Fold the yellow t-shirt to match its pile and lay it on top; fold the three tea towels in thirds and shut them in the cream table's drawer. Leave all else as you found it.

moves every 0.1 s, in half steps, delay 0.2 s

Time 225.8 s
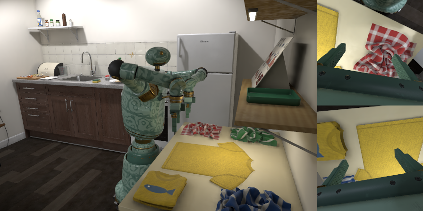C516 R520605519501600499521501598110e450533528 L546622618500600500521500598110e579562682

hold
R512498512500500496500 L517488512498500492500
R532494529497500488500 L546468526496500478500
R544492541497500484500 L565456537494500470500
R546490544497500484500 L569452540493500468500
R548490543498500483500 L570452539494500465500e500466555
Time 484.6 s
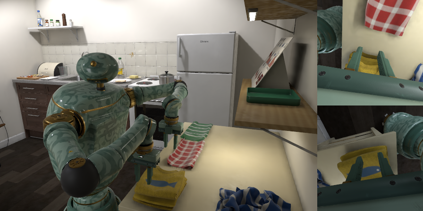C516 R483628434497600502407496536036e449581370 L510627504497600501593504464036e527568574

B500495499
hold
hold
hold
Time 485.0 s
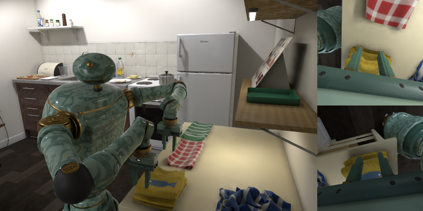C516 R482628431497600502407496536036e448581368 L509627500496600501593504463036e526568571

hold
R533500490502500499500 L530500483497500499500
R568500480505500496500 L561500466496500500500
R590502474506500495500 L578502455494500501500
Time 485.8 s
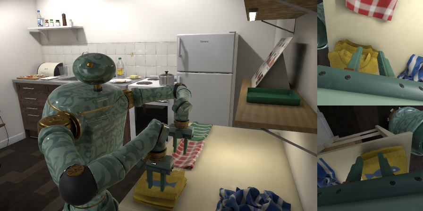C516 R501628425499600506407497536036e452584371 L525627491496600496593503464036e528571565

R590504478505498493500e533526531 L576506451493498499500
R586508480504496494500 L572510456493498499500
R582514482503494496500 L568514458495498498500
R577524485503494496500 L565524459496498497500
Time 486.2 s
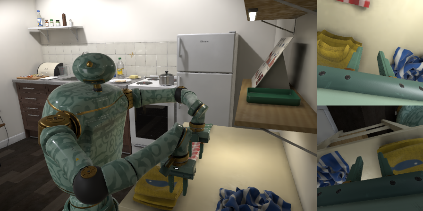C516 R519629420502600509406499535036e460588377 L542629480495600491594501465036e530575555

R573532486503494496500 L561532461496498497500
R568540489503494496500 L556540464497498499500
R563540492501494497500 L551542468497498499500
R553540494501494497500 L544540472496498497500
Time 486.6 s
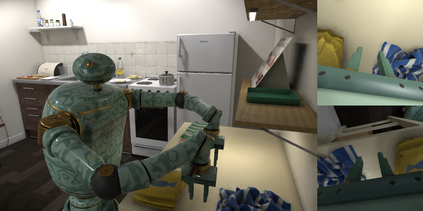C516 R535635417502599512405499530036e468592387 L555634472495599489594501466036e530580544

R547538495500496496500 L537536475
R538532497500496496500 L528530480499498498500
R530524497 L522524485
R517512498 L513514491
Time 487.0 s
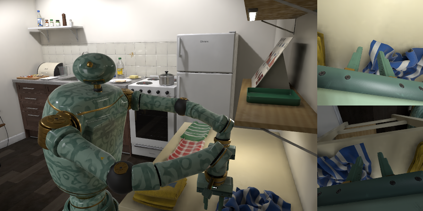C516 R546643415503599513404499527036e474595397 L564643466495599487594501467036e528585534

R504502500
hold
hold
R502512499500498500500 L498512496497504499500
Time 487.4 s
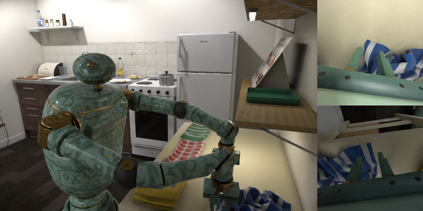C516 R549646415503599513403500526036e475595399 L566646464495599487595501468036e528587531

R504526498502498499500 L497526495497508499500
R504534500 L495534494498510501500
R504534500 L495532494500510500500
R504532498502498499500 L494530492500510500500
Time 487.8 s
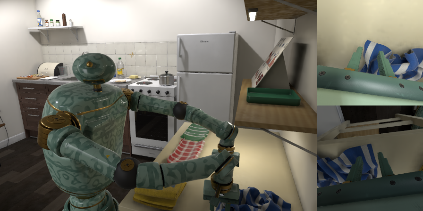C516 R550649415504599514403500525036e476596401 L566649463495599486593500464036e527589530

R504528498 L495528494498508501500
R502524499 L496524495498506501500
R500518500 L496516497499506498500
R500508500 L496508497
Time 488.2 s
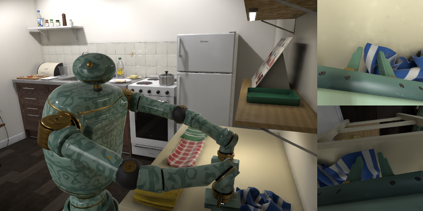C516 R551656414504599515403500524036e476598404 L565656462493599486591500458036e525593528

hold
hold
hold
R500504500501500502495 L500504500501500502495
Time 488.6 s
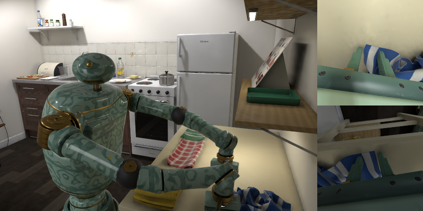C516 R551658414504599515403500524036e476599404 L565657462494599486590499456036e525593527

hold
L498504501501500502497
L498504501500500500490
hold
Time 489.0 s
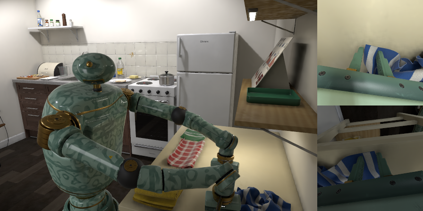C516 R551657414504599515403500524031e477598405 L565657461494599486590500456029e525593527

L499504503501500502509
hold
L500504500
hold
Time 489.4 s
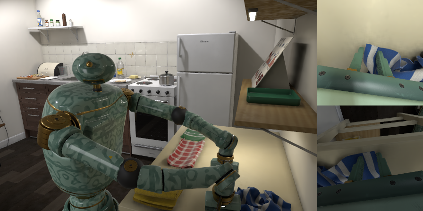C516 R551657414504599515403500524031e477598405 L564657462493599486590500456031e525593527

R497504499500500500494 L500504500500500500495
hold
hold
hold
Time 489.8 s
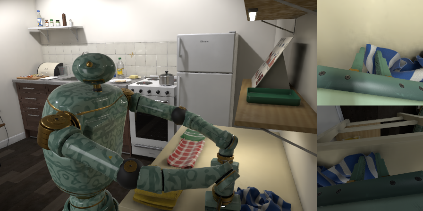C516 R551657414504599515403501524025e476599404 L565657461494599486590499456025e525593527

R498504501501500502495 L498504501501498502494
hold
L498504501500500500500
hold
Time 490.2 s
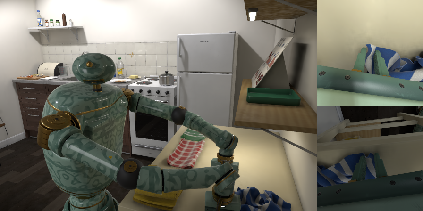C516 R551657414504599515403500524020e477599405 L565657461493599486590500457020e525593527

R498504501500500500495 L499504503501500502495
L500504500501500502500
L500504500
hold
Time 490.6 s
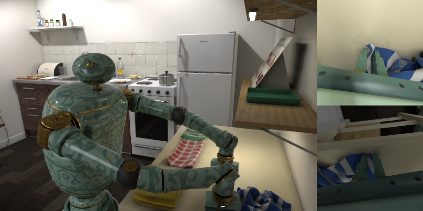C516 R551657414505599515403501524015e476599404 L565657461493599486590500456015e525593527

R497504499501500502495 L498504501500500500496
hold
hold
hold
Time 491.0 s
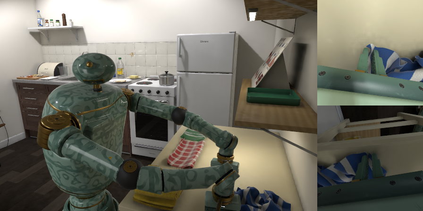C516 R551657414504599515403500524011e476599404 L565657461494599486590499456011e525593527

R498504501498500501497 L499504503501500502496
R498504501498500501497
L500504500500500500504
hold
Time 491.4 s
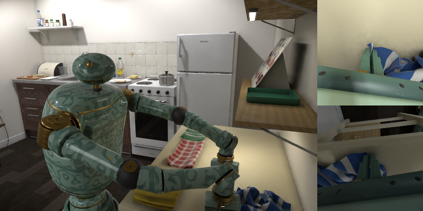C516 R551657414504599515403501524005e476599404 L565657461493599486590500456004e525593527

R498504501501500502495 L499504503500498500495
hold
hold
hold
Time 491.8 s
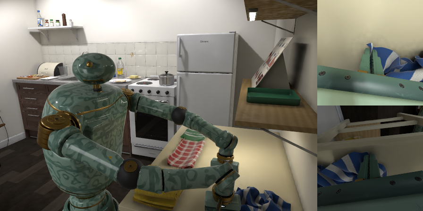C516 R551657414504599515403500524002e477599405 L565657462494599485590499457003e525594527

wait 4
R487474504496508497500 L494472510503494496500
R473444509491516495500 L486440518505488491500
R462424510489518492500 L481420525505486487500e519448562
R460418513488516490500 L476418529503488483500
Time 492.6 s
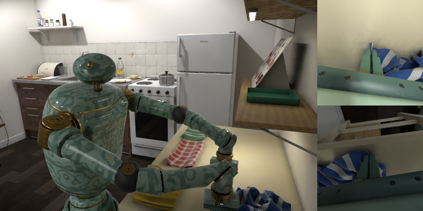C516 R549652415507599512404503529002e473599398 L564652463498599487592497460003e527591533

R456420515487510486500 L475420535502494481500
R455418517484504486500 L472418538500496478500
R453418518483502484500 L471414541499498476500
R455414517484502481500 L474412542499498476500
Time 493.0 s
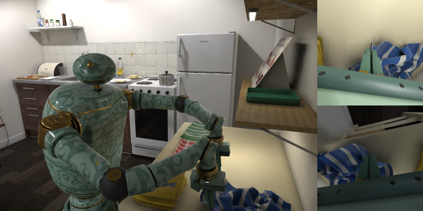C516 R541636418518598501408516536002e467595386 L559635470513598488592483466003e530579546

R464412513484500481500 L482412536499498476500
R476410510484500481500 L491410531499498476500
R487406506488502479500 L497406526498500477500
R494402505490502480500 L501402524494500478500
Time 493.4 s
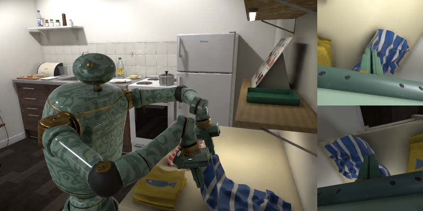C516 R534617421531594489412533533002e464584381 L555616478531594487588466467003e529568557

R497404504492500479500 L503402519492500479500
R499402503492500479500 L506402517492500479500
R500402500492500479500 L505404515492500479500
R501402502492500479500 L504404513495500480500
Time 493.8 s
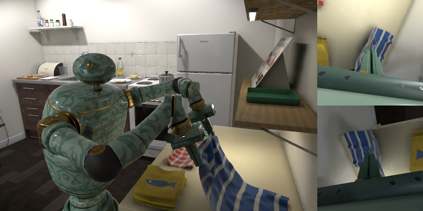C516 R533597422545588483418548531002e463572379 L556596482545587482582451469003e527559564

R503406501493500481500 L505406511495500480500
R504408500493500481500 L506408508493498481500
R504410500494500483500e498460510 L507410505492498484500
R504414500494500487500e503464514 L507414505496500487500
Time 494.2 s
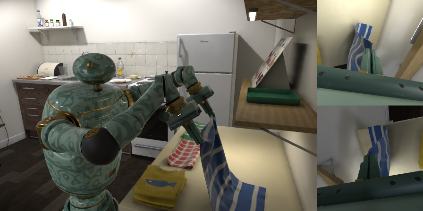C516 R533576422557579478426561528002e462561380 L557576485557579478574439472003e524551567

R508420498495500489500e500464513 L508420503497500488500
R510424497497500488500e500466513 L512424501497500488500
R510426497496500487500 L512426501497500488500
R510432497497500488500 L512430501497500488500
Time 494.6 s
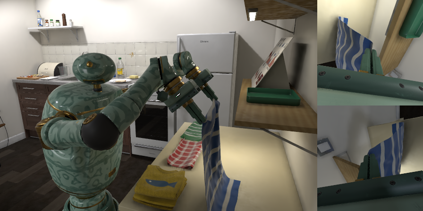C516 R535559422563574476431568526002e462553383 L559559485564573476569432474003e521544567

R512434497496500491500 L513434498495500489500
R510440497496500491500 L511440499496500491500
R510446497497500490500 L511446499498500492500
R510454497498500492500 L508452498498500492500
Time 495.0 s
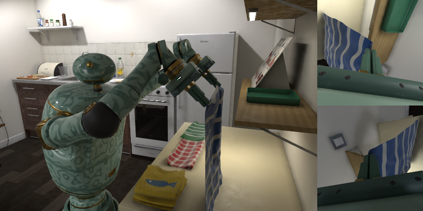C516 R537546421568568474436573524002e463547387 L562545485568568474564427476003e519540565

R507460496496500493500 L507460496496500493500
R505466497497500495500 L506466499497500495500
R502480499 L503480501
R500492500499500498500 L500492500
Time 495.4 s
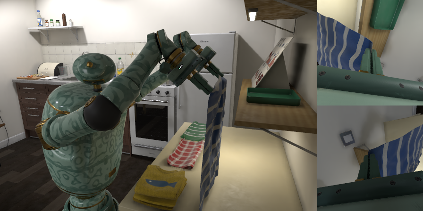C516 R539537420571565473439576523002e463544389 L564537485571565473561424477003e518537562

hold
hold
L498500501499498498500
hold
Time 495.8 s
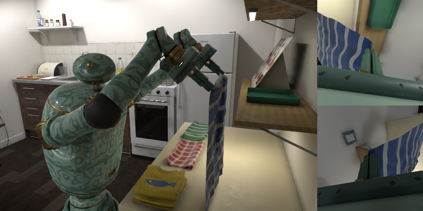C516 R539536420572564473440577523002e463543390 L564536484571565473560424477003e518537562

hold
hold
hold
hold
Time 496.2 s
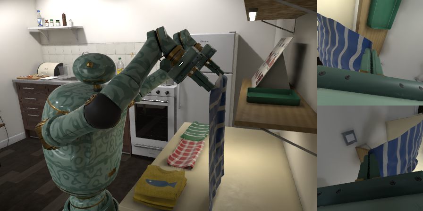C516 R539536420572564473440577523002e463543390 L564536484572564473560423478003e518537562

hold
B500501500
B500506500
L498498501 B499514500
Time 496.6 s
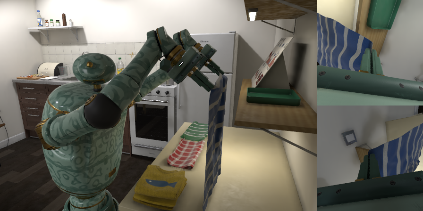C516 R539536420572564473440577523002e463543390 L564536484572564473560423478003e518537562

B498523500
B498531501
B497538501
B497544501
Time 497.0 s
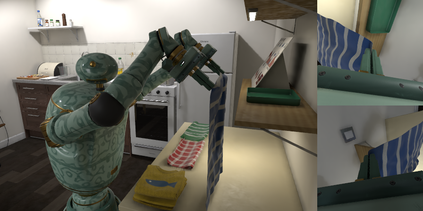C516 R542536429572564473440577523002e466543398 L566536493572564473560423478003e521537571

B497550501
B496555501
B496558501
B496560501
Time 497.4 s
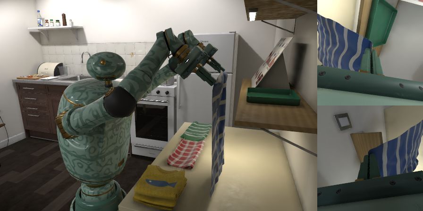C516 R549536449572564473440577522002e473543418 L572536513572564473560423478003e527537591

B496562502
B495561502
B496559501
B496557501
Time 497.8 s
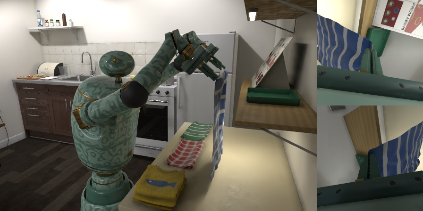C516 R557536475572564473439577522002e481543443 L580536539572564474560423478003e534537616

B496553501
B497546501
B497541501
L498498496 B498534501
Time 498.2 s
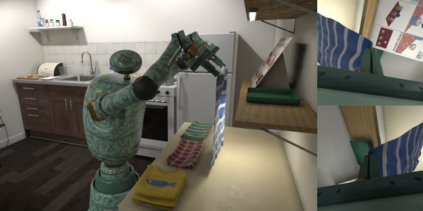C516 R563536497572564473439577522002e487543465 L587536562572564474560423478003e540537638

B498527501
B499518500
B499509500
hold
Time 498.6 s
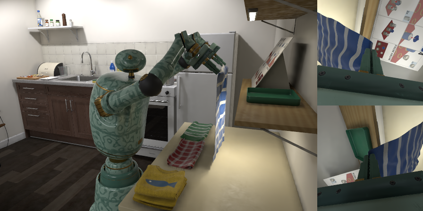C516 R567536509572564474439577522002e491543477 L590536573572564474561423478003e544537650

hold
hold
hold
hold
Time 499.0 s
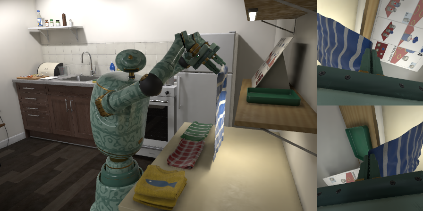C516 R567536509572564474439577522002e491543477 L590536573572564474560423478003e544537650

hold
hold
hold
R521502479499500498500 L524502481499500498500
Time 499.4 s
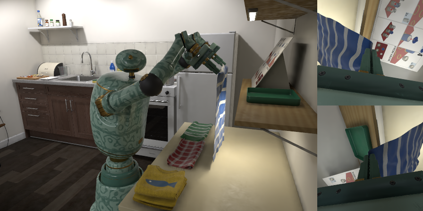C516 R567536509572564474439577522002e491543477 L590536573572564474560423478003e544537650

R544506454498502496500 L550506460498502496500
R558510441498502496500 L561510448500502496500
R554508442499502494500 L560510450500502496500
R542504453 L548506461499502494500
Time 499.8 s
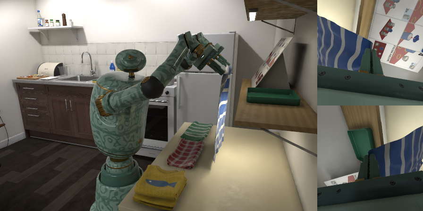C516 R575538501572564473440577522002e494548477 L599537566572564473560423478003e546539643

R531502463 L537502471
R518500478 L522500485
hold
hold
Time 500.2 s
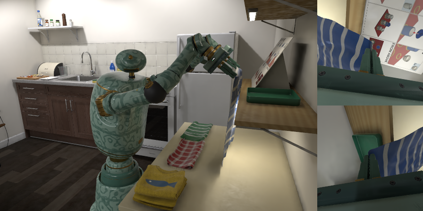C516 R582539494573562473442578522002e495551478 L607539559573562472558422478003e548541635

hold
L501498502
hold
L499498503
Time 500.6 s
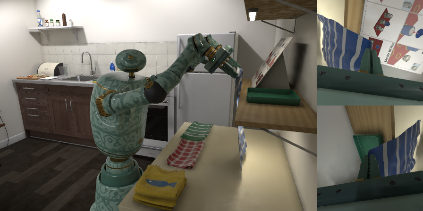C516 R582539494574562473442578522002e495551478 L607538559573562472558421478003e548541635

hold
hold
hold
hold
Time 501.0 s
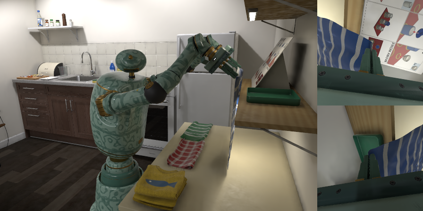C516 R582539494574562473442578522002e495551478 L607538559573562472558421478003e548541635

hold
hold
hold
hold
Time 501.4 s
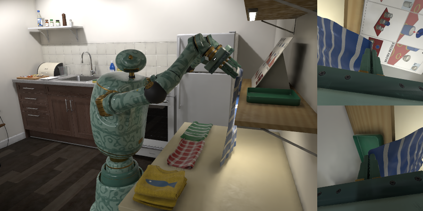C516 R582539494574562473442578522002e495551478 L607538559573562472558421478003e548541635

hold
hold
hold
hold
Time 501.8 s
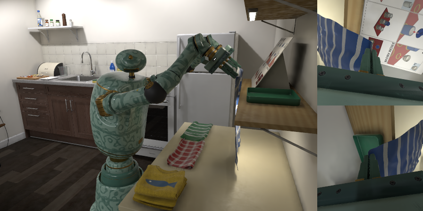C516 R582539494574562473442578522002e495551478 L607538559573562472558421478003e548541635

hold
hold
hold
hold
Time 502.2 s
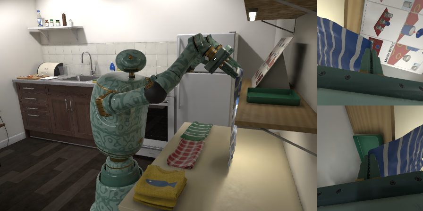C516 R582539494574562473442578522002e495551478 L607538559573562472558421478003e548541635

hold
hold
hold
hold
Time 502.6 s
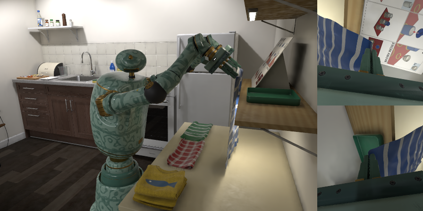C516 R582539494574562473442578522002e495551478 L607538559573562472558421478003e548541635

hold
hold
hold
hold
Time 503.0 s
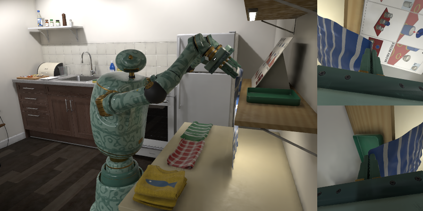C516 R582539494574562473442578522002e495551478 L607538559573562472558421478003e548541635

hold
hold
hold
hold
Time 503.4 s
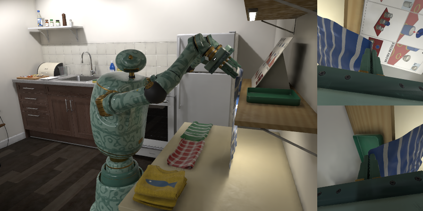C516 R582539494574562473442578522002e495551478 L607538559573562472558421478003e548541635

hold
hold
hold
hold
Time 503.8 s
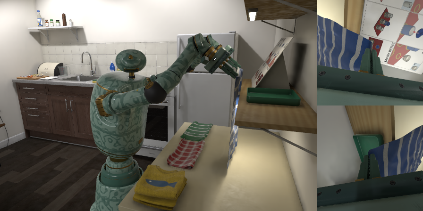C516 R582539494574562473442578522002e495551478 L607538559573562472558421478003e548541635

hold
hold
hold
R498522496 L500522500
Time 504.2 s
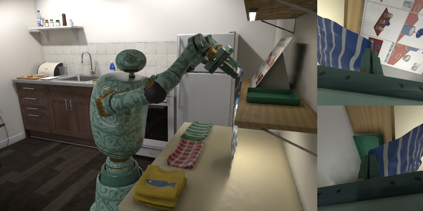C516 R582539494574562473442578522002e495551478 L607538559573562472558421478003e548541635

R496546495 L498546496
R480554501500500504500 L482554504502500504500
R459546511502500508500 L461546515503500510500
R443530519503502512500 L444530523503498512500
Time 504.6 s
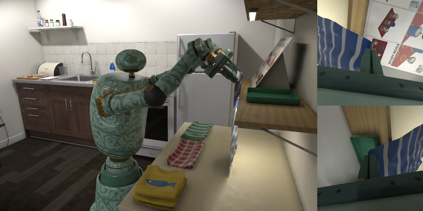C516 R581547493573563473441578522002e494556474 L606546559573563472558422477003e550545637

R436524520504502513500 L439522525504498513500
R436524520504500513500 L438524524507500514500
R438526519505500515500 L440526523507500514500
R443530519504500518500 L443530524506500517500
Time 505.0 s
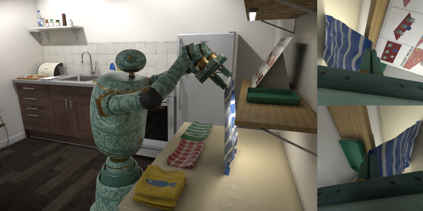C516 R571552497569568474436573524002e491556470 L595551563568568474564427476003e549544642

R444536518505502520500 L444536523507500519500
R448544517507502523500 L452544521509498522500
R452550515508500525500 L453550518510498524500
R453550514510500524500 L453550518509500522500
